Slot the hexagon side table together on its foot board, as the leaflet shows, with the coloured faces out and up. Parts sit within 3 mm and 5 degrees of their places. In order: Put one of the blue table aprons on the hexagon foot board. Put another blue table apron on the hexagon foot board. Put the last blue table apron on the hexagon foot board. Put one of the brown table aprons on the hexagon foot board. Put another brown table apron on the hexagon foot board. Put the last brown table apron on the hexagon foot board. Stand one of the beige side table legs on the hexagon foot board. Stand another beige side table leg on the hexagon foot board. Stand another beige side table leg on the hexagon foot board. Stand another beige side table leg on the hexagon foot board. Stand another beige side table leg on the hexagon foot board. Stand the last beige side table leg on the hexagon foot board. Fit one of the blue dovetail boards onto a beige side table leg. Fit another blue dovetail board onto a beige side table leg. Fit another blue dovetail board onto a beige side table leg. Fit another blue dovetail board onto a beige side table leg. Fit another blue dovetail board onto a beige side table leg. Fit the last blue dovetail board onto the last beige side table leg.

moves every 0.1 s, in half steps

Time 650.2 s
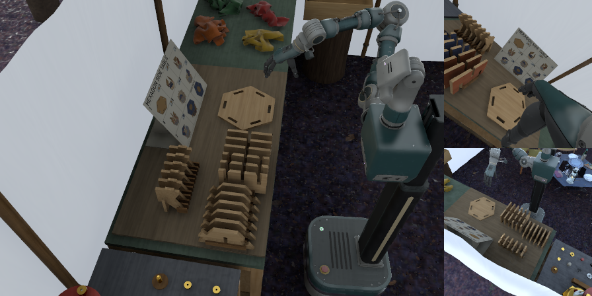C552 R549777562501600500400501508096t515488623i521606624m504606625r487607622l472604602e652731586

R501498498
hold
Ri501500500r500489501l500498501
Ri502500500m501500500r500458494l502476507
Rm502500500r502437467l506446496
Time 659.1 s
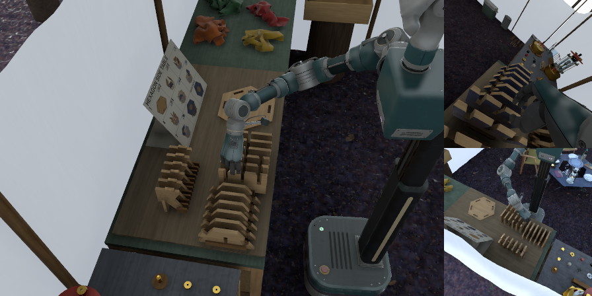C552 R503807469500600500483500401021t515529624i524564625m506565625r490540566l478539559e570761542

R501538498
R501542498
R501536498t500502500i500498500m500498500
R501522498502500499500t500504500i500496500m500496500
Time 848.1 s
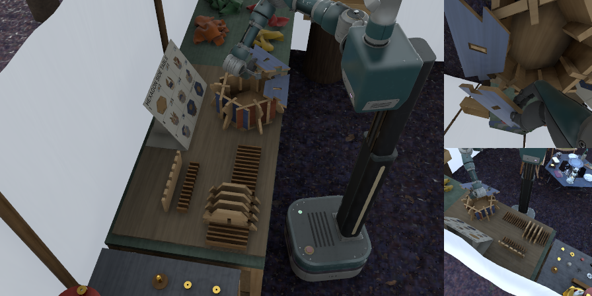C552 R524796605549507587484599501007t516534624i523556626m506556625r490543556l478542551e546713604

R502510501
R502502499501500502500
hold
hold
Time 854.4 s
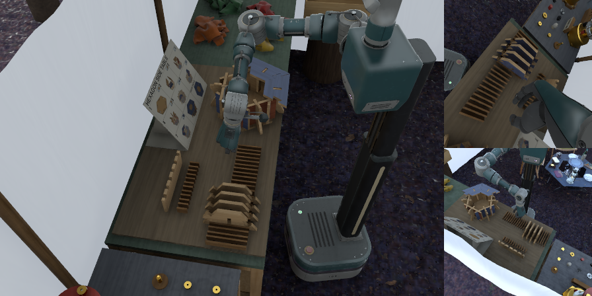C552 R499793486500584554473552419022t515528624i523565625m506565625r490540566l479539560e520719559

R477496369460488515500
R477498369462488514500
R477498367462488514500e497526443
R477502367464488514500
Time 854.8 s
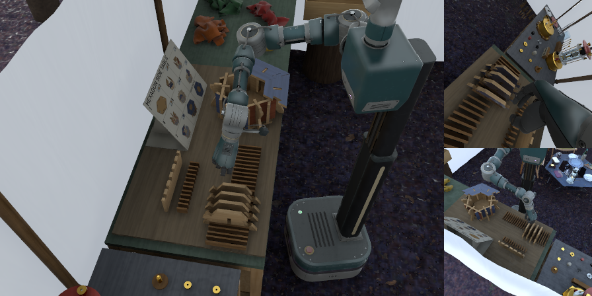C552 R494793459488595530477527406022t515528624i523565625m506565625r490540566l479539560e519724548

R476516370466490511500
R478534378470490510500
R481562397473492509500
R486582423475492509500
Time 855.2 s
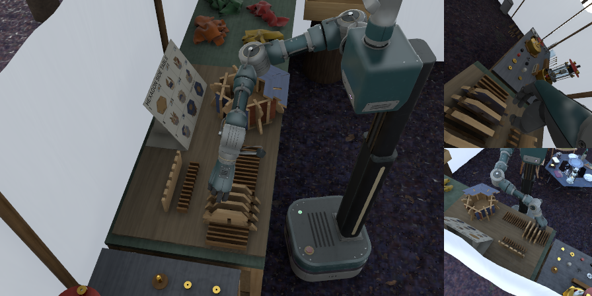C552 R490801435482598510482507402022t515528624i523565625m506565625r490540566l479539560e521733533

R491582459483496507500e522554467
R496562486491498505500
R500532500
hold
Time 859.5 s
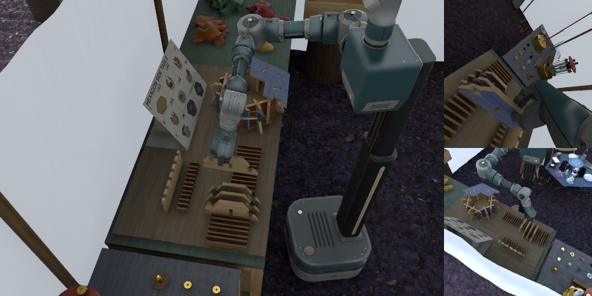C552 R491785468478594525488523403007t515534624i523557625m506556625r490542556l478542551e520720558

R514506631546492500500
R515506633546490500500
R513506633546490502500
R515508633548490502500
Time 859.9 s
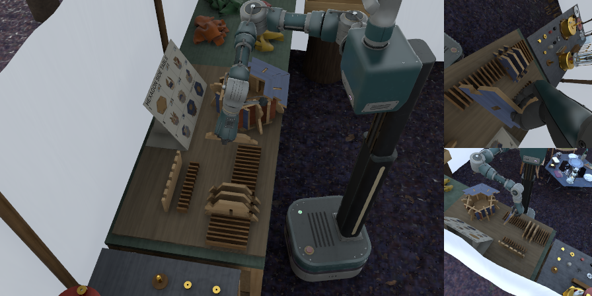C552 R493785495475583550493550414007t515534624i523557625m506556625r490543556l478542551e522713569

R515508633551490503500e515472540
R515508633551490505500e514472538
R513510633550490507500e517480539
R515510635547490506500e521484540
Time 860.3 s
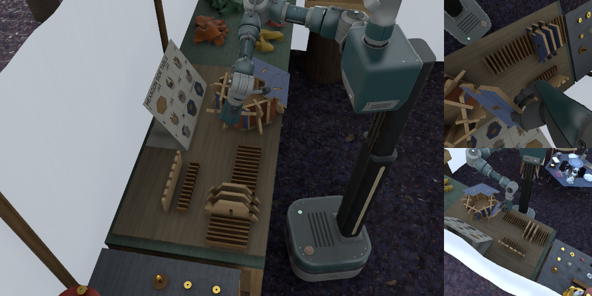C552 R495786523468561572496576435007t515534624i523557625m506556625r490543556l478542551e525708577

R513510635547492506500
R515508635546492508500
R515508635544490509500
R516508637541490508500
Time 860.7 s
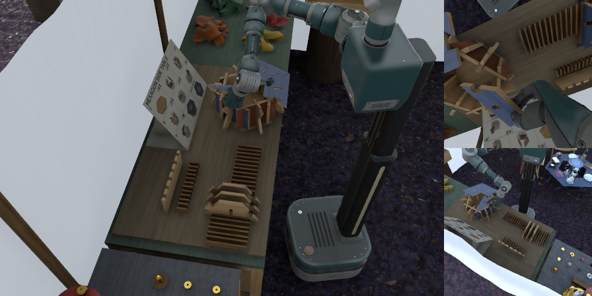C552 R497786551460535585495591460007t515534624i523557625m506556625r490543556l478542551e531707587

R514508637537492509500e552520569
R513508635533492508500
R515506635529492507500t500517494m500493497
R515508633522492506500
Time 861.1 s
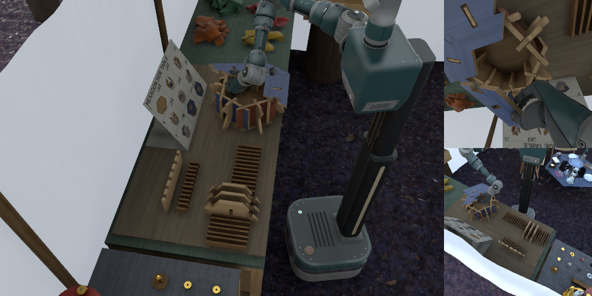C552 R499787579454513588492598481007t515534624i523557625m506556625r490543556l478542551e543709601

R513520627514494505500
R512534607504496501500e603548568
R508548570500496500500e574554544
R508546539e536540517
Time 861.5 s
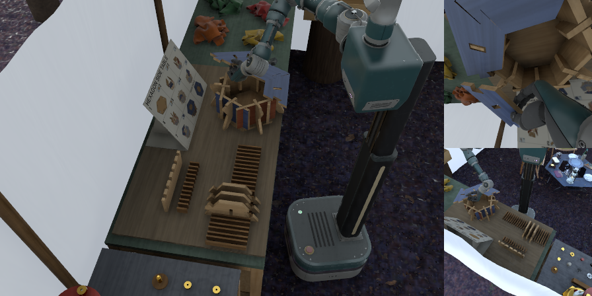C552 R501793601451508587491599486007t515534624i523557625m506556625r490543556l478542551e560716614

R500534508e501522498
R499516496e501518498
R501506496
hold
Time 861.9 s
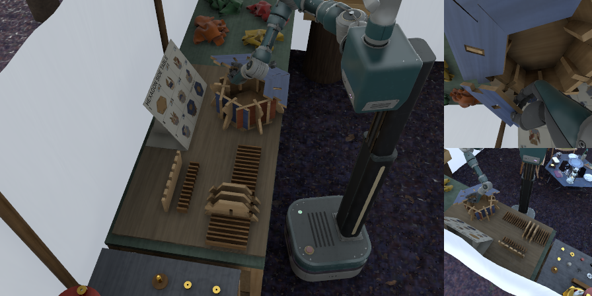C552 R501798602450507586491599486007t515534624i523557625m506556625r490543556l478542551e560719614

hold
hold
R503498497502500499500t499517494
hold
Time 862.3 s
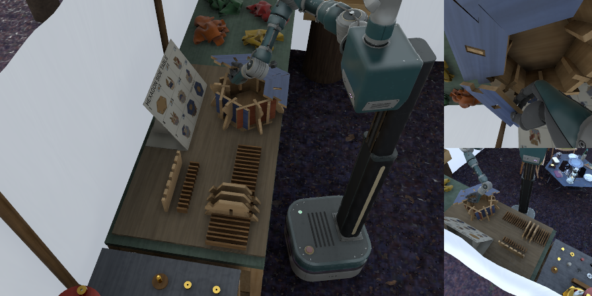C552 R501798602450507586491599486007t515534624i523557625m506556625r490543556l478542551e560719614

R503500495502498499500
R505502495499494496500
R504506493500492494500
R504506493500490494500
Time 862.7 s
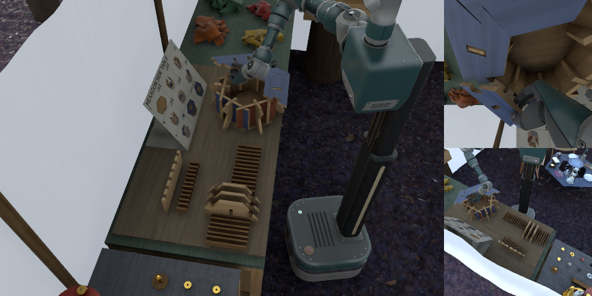C552 R501799602448509585494599486007t515534624i523557625m506556625r490543556l478542551e561719614

R504510493501492496500
R505514495
R503518497
R501520498
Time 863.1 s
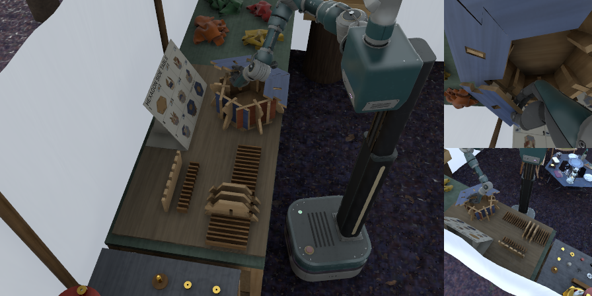C552 R502802601445510583496599486007t515534624i523557625m506556625r490543556l478542551e560720613

R503516495500500500500
R503510489
R505502486
R506500490
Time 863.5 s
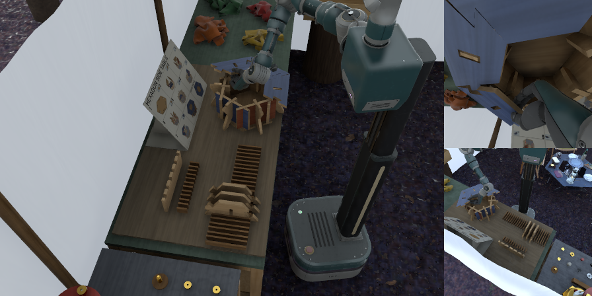C552 R502805599445510583496599486007t514534624i523557625m506556626r490543556l478542551e558721612

R507498494
R507498494
R507498494
R507500494
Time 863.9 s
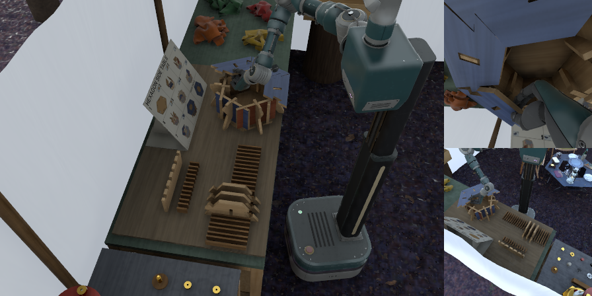C552 R503805599445510583496599486007t514534624i523557625m506556626r490543556l478542551e558722612

R505502497504500499500
R503508497508500498500
R500516500515502496500
R497524505523504492500
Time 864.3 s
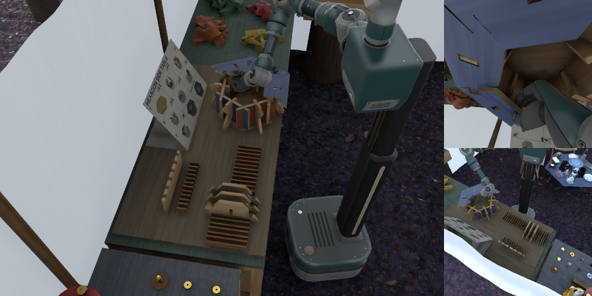C552 R503807598445507583498600491007t514534624i523557625m506556626r490543556l478542551e556723610

R498524507525504491500
R501520504519502493500
R504514499513500494500
R506510498509500495500
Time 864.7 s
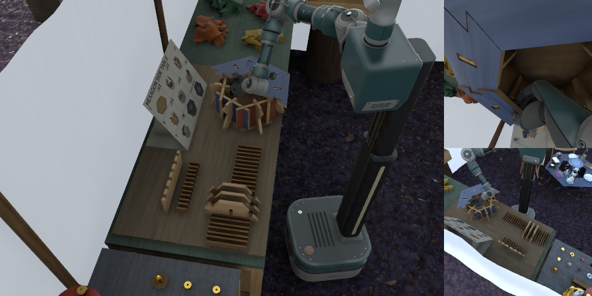C552 R502811600446498584503600504007t514534624i523557625m506556626r490543556l478542551e550728605

R503506497507500496500
R502502499503500497500
R501500498
hold
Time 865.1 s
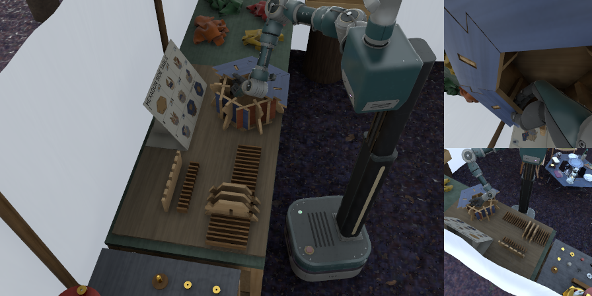C552 R503812599446497584505600507007t515534624i523557625m506556625r490543556l478542551e549729603

hold
hold
R502498499498500501500
R500500500t499513496i499494498m500495498
R500500500498500501500t500504499i500498499m500498499
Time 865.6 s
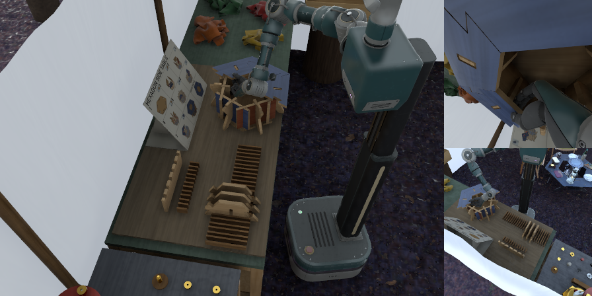C552 R502812600446498584505600506008t515534624i523557625m506556625r490543556l478542551e549729604

Rt500499500i500501500m500501500
Ri500502500m500502500
Rt500499499i500502500m500502500
Rt500499499i500503500m500503500
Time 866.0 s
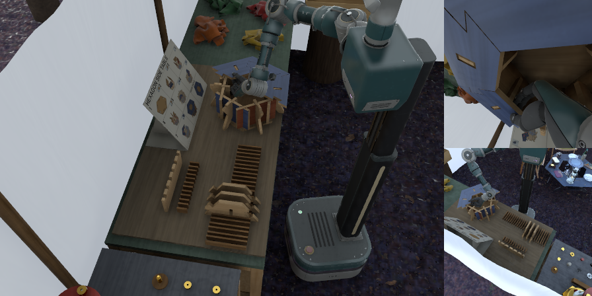C552 R502812600446498584505600506012t515531624i523559625m506558625r490543556l478542551e549729604

Rt500496500i500505500m500506500r500499501l500499501
Rr500499502l500500503
Rt500499500r500498506l500499504
Rt500501500r500499504l501498506
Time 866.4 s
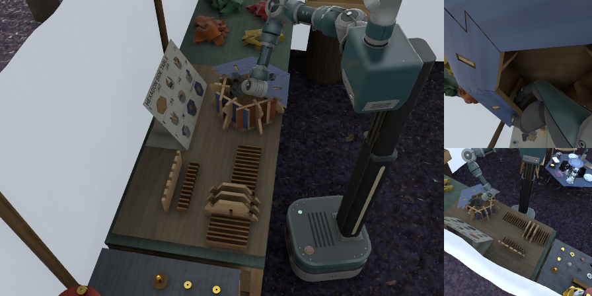C552 R502812600446498584505600506020t515528624i523563625m506563625r490541560l478541554e549729604

R503498497498500501500t500499500i501503500m500503500
R506496490495500497500r500498503l500500502
R508494483489500497500r500498503l500500502e502484506
R511490472480500493500i500501500r500499503e510478514
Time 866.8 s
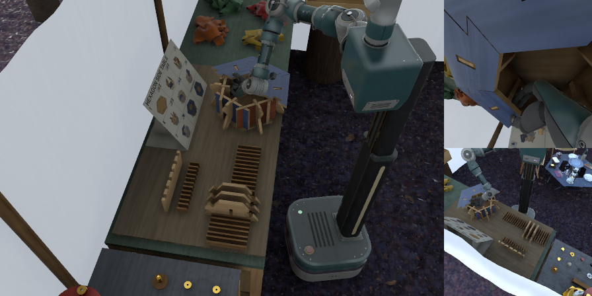C552 R503812598446503584507600500024t515527624i524566625m506566625r490539564l478540559e550728604

R515484465473500491500e518474520
R513464470479500491500r500501501l501499501
R507440480488500495500r500501501
R501422467491502496500r500501501
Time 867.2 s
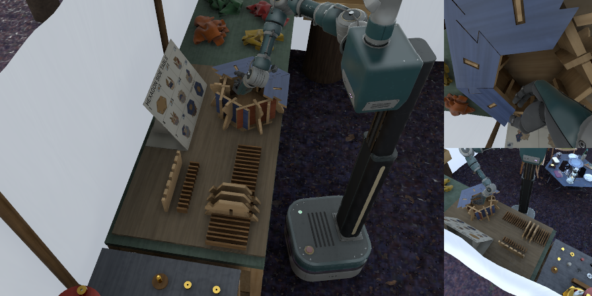C552 R505804592447517583512598487024t515527624i524566625m506566626r490540565l479539560e553722609

R496416439488506495500t500501500m500499500
R491436403486508493500t501505499i500498499m500497499l500500499
R485464376483510492500t500501500i500499500m500499500
R484486362481514493500t500503499i500498500m500498499e419506429
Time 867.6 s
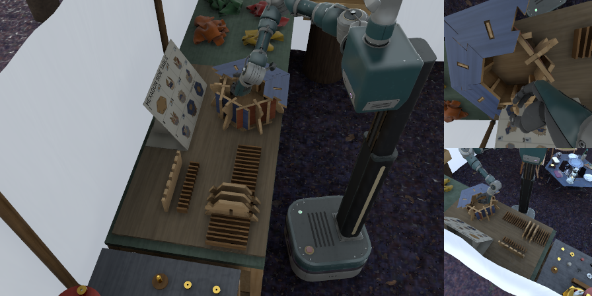C552 R503794572453529583516596475020t515530624i524565625m506564625r490540566l479539559e548719605

R484494362480516493500t500499500i500500501m500501500
R486496361476516496500l500500501
R488496362474516495500t500498501
R488494362470516498500
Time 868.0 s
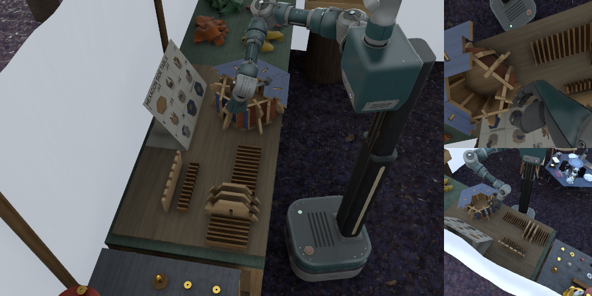C552 R500793544464545582516589458021t515529624i524565626m506565625r490540566l478539560e533722588

R486494363468516496500e458514428
R486494363464516497500e466512437
R485492365458516497500e475514445
R487494367454516498500e484522455
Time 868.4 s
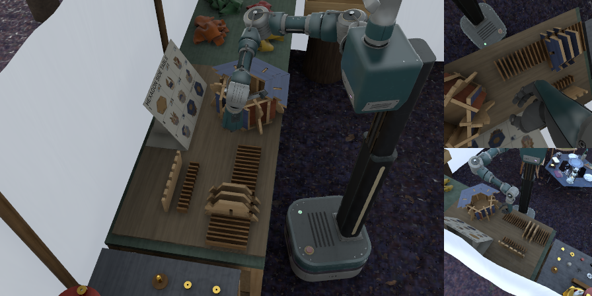C552 R497793517474566571512575435022t515529625i524565626m506565625r490540566l478539560e526725575

R485494367452518498500e486524454
R485496367452518500500
R485496367453516502500
R487496367455516504500
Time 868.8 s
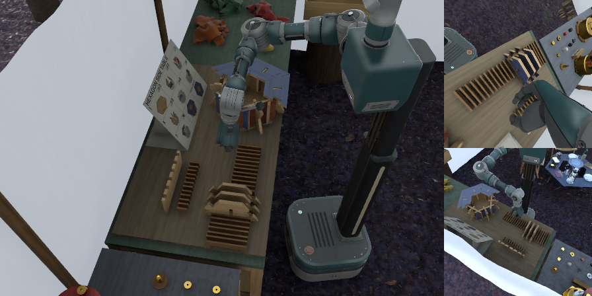C552 R495793489482585549503550413022t515529625i524565626m506565625r490540566l478539560e523730565

R487496367455516504500
R487498367458516505500e498532445
R486504369458514507500e499532442
R486514371461514508500e503536435
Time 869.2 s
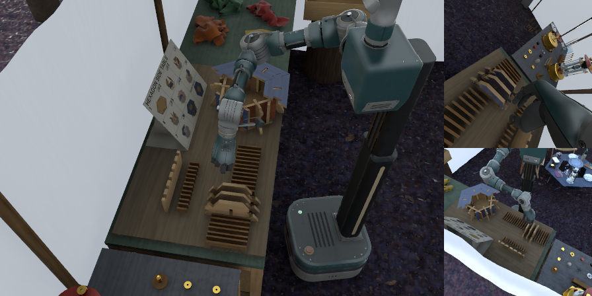C552 R492794462483595525492524403022t515529625i524565626m506565625r490540566l478539560e523736553

R490534376465512507500
R491560397469510508500
R494584423473510509500
R497580459481506507500
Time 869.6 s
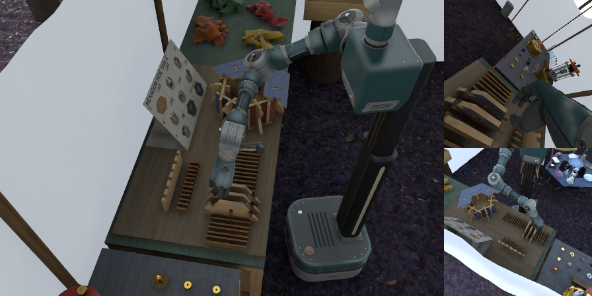C552 R490806441481598507483503401022t515529625i524565626m506565625r490540566l478539560e526747541

R500560485
R500534500497500503500
hold
hold
